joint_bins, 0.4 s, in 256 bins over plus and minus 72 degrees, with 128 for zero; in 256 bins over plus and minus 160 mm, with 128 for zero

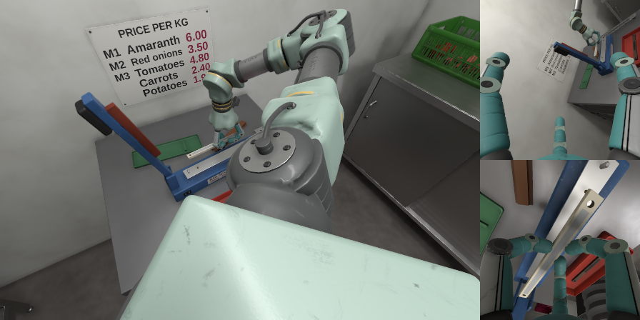R joints 66 99 -94 105 -113 74 25, 257 -577 127, -2 3 -100, -77 64 3, 18, tips 0 -20 132, 13 8 132, -14 8 131. L joints 89 52 -94 106 -16 48 141, 458 45 444, -9 -99 -7, -91 11 -41, 142, tips 0 82 147, 71 -41 147, -71 -41 147. Torso joints 484. Base. Head -73 51. Camera 47 -74 694, 19 -60 -77, -95 -30 0

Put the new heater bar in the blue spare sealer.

129 129 124 129 127 125 129 6 128 128 128 128 128 128 128 128 128 128 128 128 128 128 128 128 255 128 128 128 128 128 128 128 128 128 128 128 128 128 128 128
